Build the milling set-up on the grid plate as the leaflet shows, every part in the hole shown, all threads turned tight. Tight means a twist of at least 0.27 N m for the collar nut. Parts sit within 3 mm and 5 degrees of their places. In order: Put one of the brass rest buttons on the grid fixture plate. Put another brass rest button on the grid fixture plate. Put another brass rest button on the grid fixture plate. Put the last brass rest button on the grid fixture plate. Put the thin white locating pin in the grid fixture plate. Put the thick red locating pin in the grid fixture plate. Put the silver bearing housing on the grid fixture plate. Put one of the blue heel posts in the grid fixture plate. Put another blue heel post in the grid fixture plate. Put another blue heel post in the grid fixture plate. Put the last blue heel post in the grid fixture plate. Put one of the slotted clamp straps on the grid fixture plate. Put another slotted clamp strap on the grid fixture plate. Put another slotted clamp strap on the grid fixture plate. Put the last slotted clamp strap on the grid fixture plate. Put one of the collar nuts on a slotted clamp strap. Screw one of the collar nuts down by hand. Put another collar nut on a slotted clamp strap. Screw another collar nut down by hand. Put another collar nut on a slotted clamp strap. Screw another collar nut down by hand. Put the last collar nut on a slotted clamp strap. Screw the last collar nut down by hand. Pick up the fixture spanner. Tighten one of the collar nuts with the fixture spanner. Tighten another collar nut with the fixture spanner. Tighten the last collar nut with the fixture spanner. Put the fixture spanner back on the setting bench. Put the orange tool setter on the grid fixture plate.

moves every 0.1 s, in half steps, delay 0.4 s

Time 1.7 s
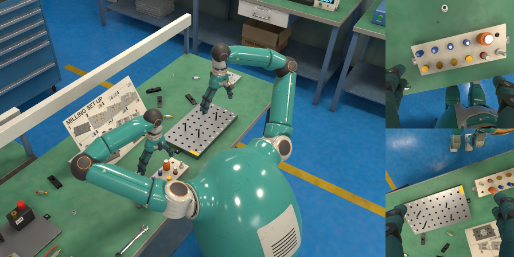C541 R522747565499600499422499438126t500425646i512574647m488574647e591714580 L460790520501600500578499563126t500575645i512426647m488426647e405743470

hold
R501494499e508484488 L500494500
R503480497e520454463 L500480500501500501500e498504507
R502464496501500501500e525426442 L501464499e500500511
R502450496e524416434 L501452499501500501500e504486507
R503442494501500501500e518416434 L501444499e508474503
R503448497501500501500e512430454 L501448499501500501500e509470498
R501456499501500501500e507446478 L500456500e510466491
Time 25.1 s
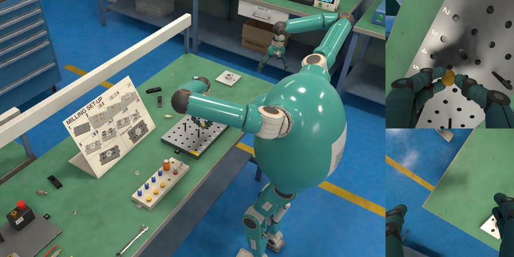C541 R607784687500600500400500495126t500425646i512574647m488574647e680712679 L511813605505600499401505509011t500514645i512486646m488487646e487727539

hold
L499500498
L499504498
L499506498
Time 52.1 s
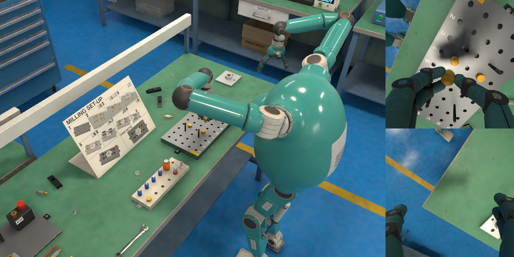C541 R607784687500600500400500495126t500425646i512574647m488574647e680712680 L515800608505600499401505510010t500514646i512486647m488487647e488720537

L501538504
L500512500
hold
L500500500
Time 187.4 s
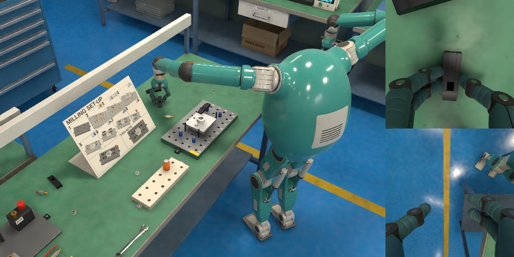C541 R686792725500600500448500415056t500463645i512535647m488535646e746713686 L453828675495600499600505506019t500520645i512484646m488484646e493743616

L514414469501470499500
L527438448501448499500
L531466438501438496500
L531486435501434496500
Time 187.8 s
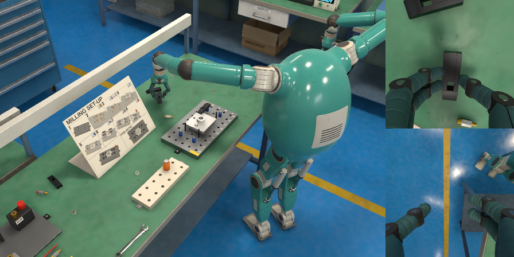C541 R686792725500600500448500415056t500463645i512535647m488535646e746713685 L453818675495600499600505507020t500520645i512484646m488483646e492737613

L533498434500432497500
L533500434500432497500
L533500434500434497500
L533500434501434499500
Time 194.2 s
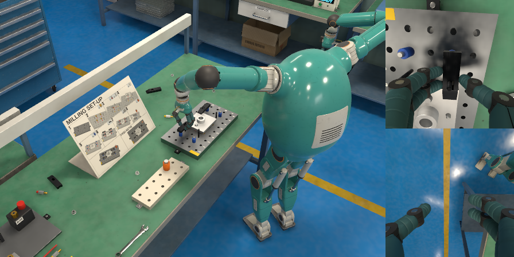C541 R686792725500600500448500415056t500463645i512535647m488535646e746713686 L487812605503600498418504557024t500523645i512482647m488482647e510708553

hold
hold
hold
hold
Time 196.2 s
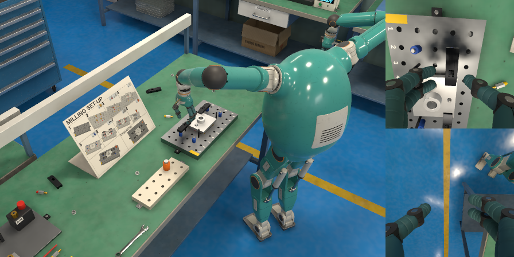C541 R686792725500600500448500415056t500463645i512535647m488535646e746713686 L488801605500600500418500557041t500530645i512471647m488471646e516704547

B503507520
B504509528
B505511536
B506514544
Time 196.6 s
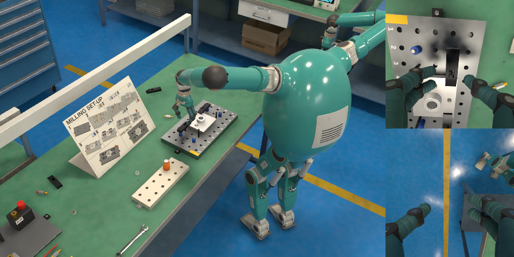C541 R685792726500600500449500414056t500463645i512535647m488535646e746713686 L487801604500600500417500556041t500530645i512471647m488471646e516704547

B507516551
B508518557
B509520562
B509521567
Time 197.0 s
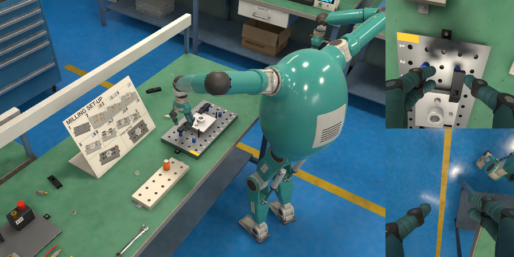C541 R670792730500600500457500410056t500463645i512535647m488535646e735713696 L485801590500600500412500548041t500530645i512471647m488471646e519704538

B509522571
B510524575
B510525577
B510526579
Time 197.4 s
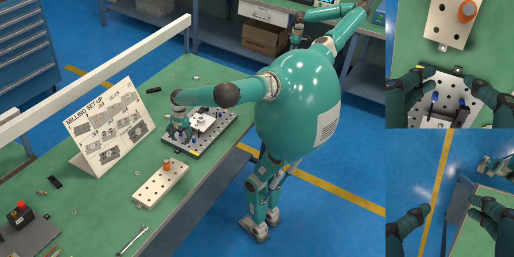C541 R639792736501600500474500403056t500463645i512535647m488535646e711713712 L483801564500600500405500531041t500530645i512471647m488471646e525704520

B511526581
B511525581
B510525580
B510525578
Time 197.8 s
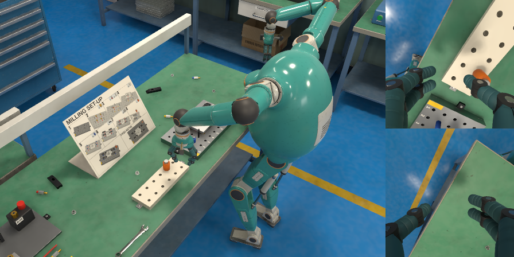C541 R600792734501600500498500400056t500463645i512535647m488535646e676713728 L487801531500600500400500509041t500530645i512471647m488471646e539704498

B510524575
B510523572
B509522568
B508520564
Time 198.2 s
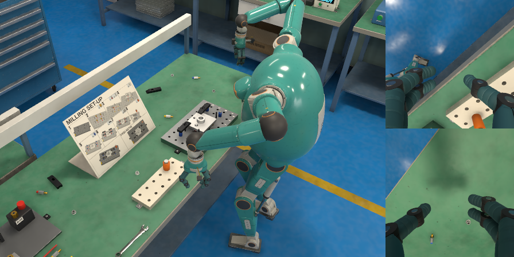C541 R559792722501600500523500403056t500463645i512535647m488535646e635713735 L501801497500600500401500483041t500530645i512471647m488471646e559704478

B508518558
B508516552
B507514545
B505512538
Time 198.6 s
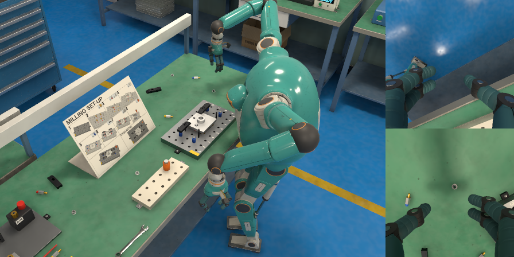C541 R527792703501600500543500410056t500463645i512535647m488535646e597713733 L519802471500600500407500462041t500530645i512471647m488471646e581704465

B504510530
B503507522
B502504514
hold
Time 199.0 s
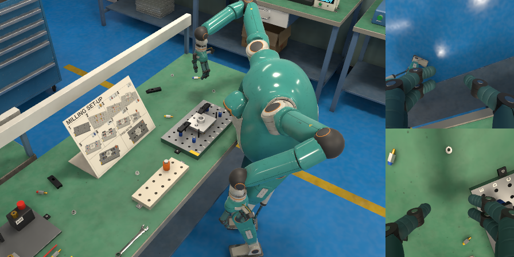C541 R507792687501600500557500418056t500463645i512535647m488535646e570713726 L536802456500600500414500448041t500530645i512471647m488471646e599704459

hold
hold
hold
hold
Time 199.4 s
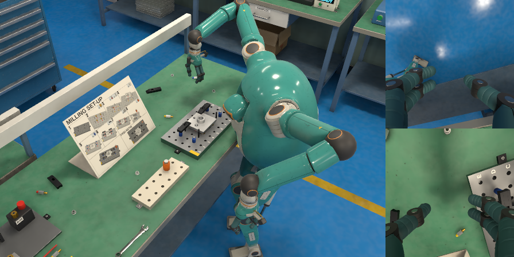C541 R501792679501600500561500421056t500463645i512535647m488535646e559713721 L543802451500600501418500443041t500530645i512471647m488471646e607704457

R473506512499504502500t500503500i500497500m500497500
R445518526499510502500t500505500i500495500m500495500
R423532534498514499500t500505500i500495500
R410540539498516499500t500505500i500496500m500496500
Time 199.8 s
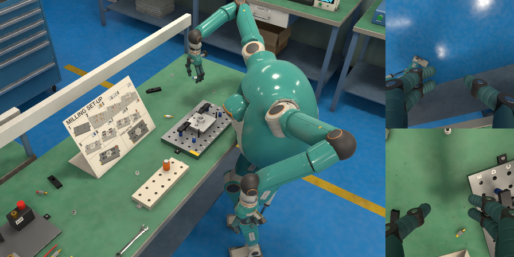C541 R501792679501600500561500421056t500463645i512535647m488535646e559713721 L543801451500600500417500444041t500530645i512471647m488471646e607704457

R407542541497518501500t500505499i500496499m500496499
R407540541497518501500t500502500i500498500m500498500
R407540541500516500500t500505499i500496499m500496499
R407542541500516500500t500500501i500500501m500500501
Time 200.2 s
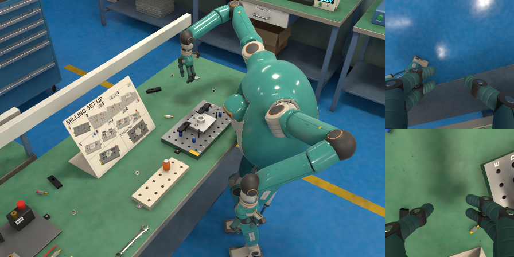C541 R488797685501600499555499416047t500467645i512531647m488531647e552716721 L543801451500600500417500444041t500530645i512471647m488471646e607704457

R407542541499518502500i500501500e429542468
R408540539499518502500e430540462
R421532535499514502500t500499500
R440528526500510500500
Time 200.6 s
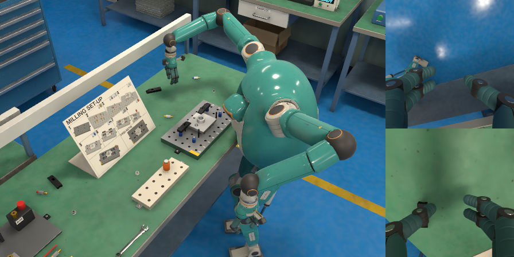C541 R467807694501600497543497410039t500472645i512528646m488528646e537726718 L543801451500600500417500444041t500530645i512471647m488471646e607704457

R467510516501506503500
R489504504
R499500502
hold
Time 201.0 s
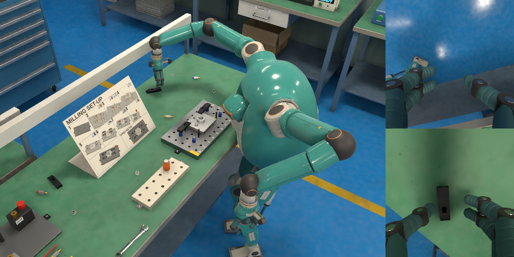C541 R449815702501600495532495405042t500470646i512529646m488529647e522735710 L543802451500600500417500444041t500530645i512471647m488471646e607704457

hold
hold
R500502500
R500504500
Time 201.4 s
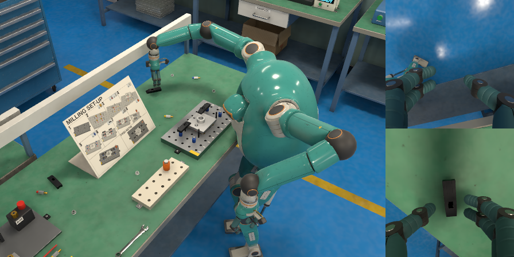C541 R446816703500600495531496405042t500470646i512529646m488529647e518738707 L543801451500600500417500444041t500530645i512471647m488471646e607704457

R500508500
R500506500
hold
hold
R495518496501500498500
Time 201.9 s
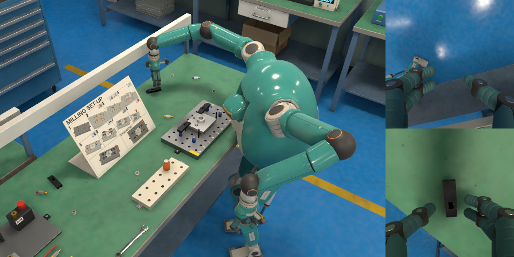C541 R446817703500600496531496405042t500470646i512529646m488529647e518738707 L543801451500600500417500444041t500530645i512471647m488471646e607704457

R490534493501498498500
R490538493
R491532496500498500500
R496528498
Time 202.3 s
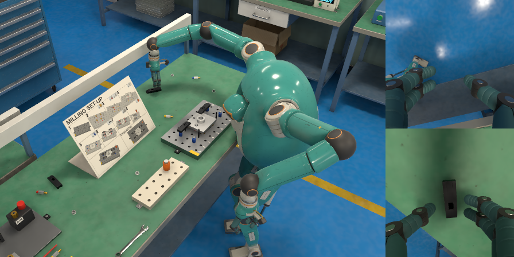C541 R446818703500600496531496405042t500470646i512529646m488529647e518738707 L543801451500600500417500444041t500530645i512471647m488471646e607704457

R500524500
R500516500
hold
hold
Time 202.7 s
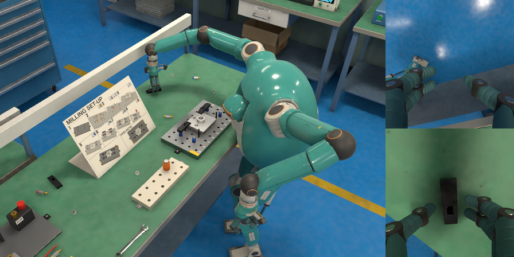C541 R444826702502600496532495406042t500470646i512529646m488529647e515743704 L543801451500600500417500444041t500530645i512471647m488471646e607704457

Rt500504500i500496500m500495499
Rt500505500
Ri500496500m500494500
Rt500505500i500496500m500496500
Rt500505500i500496500m500496500
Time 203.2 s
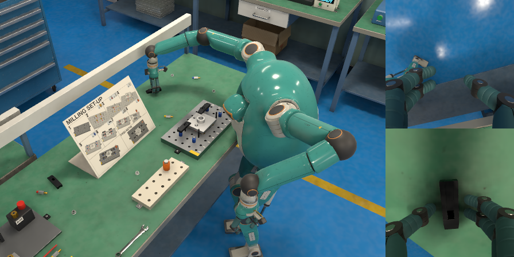C541 R444828702501600496532496405042t500470645i512529646m488529647e514745703 L543801451500600500417500444041t500530645i512471647m488471646e607704457

Rt500505500i500496500m500495500
Rt500505500i500496500m500495500
Rt500505500i500496500m500499500
Rt500505500i500496500m500501500
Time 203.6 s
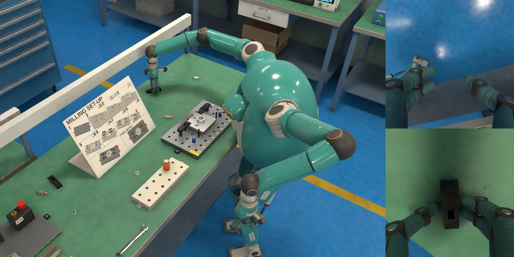C541 R444828702501600496532496405033t500474645i512525646m488523647e514745703 L543802451500600500417500444041t500530645i512471647m488471646e607704457

Rt500499500i500496500
Rt500503499i500498499m500496499
Rt500509497i500493498m500491498
Rt500516494i500490496m500487496
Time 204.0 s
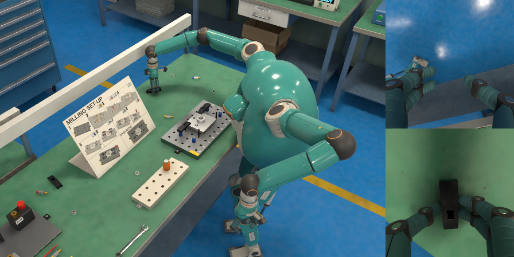C541 R444828702501600496532496405023t500480646i512520646m488520647e514745703 L543802451500600500417500444041t500530645i512471647m488471646e607704457

Rt500516494i500489496
Rt500516494i500488496m500488496
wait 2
R501486498
R506470496
R529458489
R557456480e547450541
R575454475499500497500
R580454468
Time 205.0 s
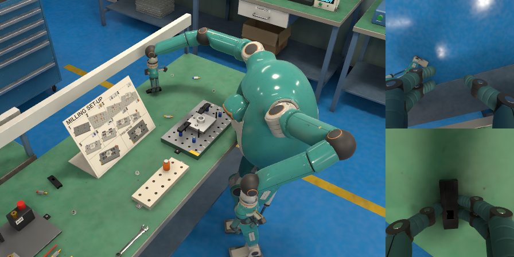C541 R445827702502600496532496406020t500482645i512518646m488518646e514745703 L543802451500600500417500444041t500530645i512471647m488471646e607704457

R583458467
R583456467
R583454467
R583456467498500499500
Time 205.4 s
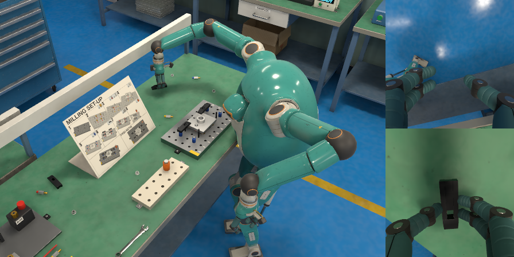C541 R455818698501600496532496405020t500482645i512518646m488518646e524735711 L543801451500600500417500444041t500530645i512471647m488471646e607704457

R583456467
R585456468
R582454469
R579456470
